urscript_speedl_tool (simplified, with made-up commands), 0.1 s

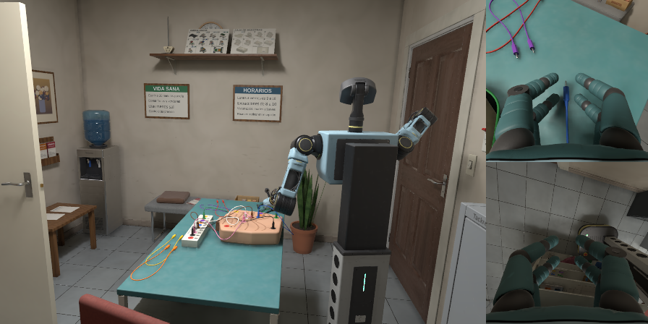R 804 502 1770, 10 99 -1, 9 -2 -100, 24, tips 18 -20 131, 19 20 131, -19 20 131, -19 -20 131. L 137 646 1806, -38 65 66, 87 0 50, 23, tips 19 20 131, 19 -20 131, -19 -20 131, -19 20 131. Base. Camera 693, 0 19 98, 100 -2 0

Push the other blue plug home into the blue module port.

right: speedl(in_tool([0.000, 0.000, 0.000, 0.00, 0.00, 0.00]), a=5)
right: rq_move(202)
right: set_thumb([0.000, 0.000, 0.000])
right: set_index([0.000, 0.000, 0.000])
right: set_middle([0.000, 0.000, 0.000])
right: set_ring([0.000, 0.000, 0.000])
left: speedl(in_tool([-0.033, -0.003, 0.040, 0.04, 0.17, -0.08]), a=5)
left: rq_move(203)
left: set_thumb([0.000, 0.000, 0.000])
left: set_index([0.000, 0.000, 0.000])
left: set_middle([0.000, 0.000, 0.000])
left: set_ring([0.000, 0.000, 0.000])
set_base([0.000, 0.000, 0.00])
